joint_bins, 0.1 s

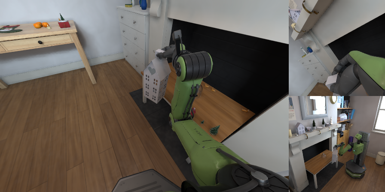R joints 48 13 139 -113 82, 550 -208 379, 83 42 -37, 47 -88 8, 20, tips 15 27 124, 25 61 126, 6 62 125, -10 43 56. Torso joints 274. Base. Head -14 45. Camera 130 -20 562, 69 -17 -70, -25 -97 0

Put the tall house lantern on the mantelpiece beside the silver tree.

128 128 128 129 128 13 128 128 128 128 128 128 128 128 128 128 128 128 128 110 128 116 128 128
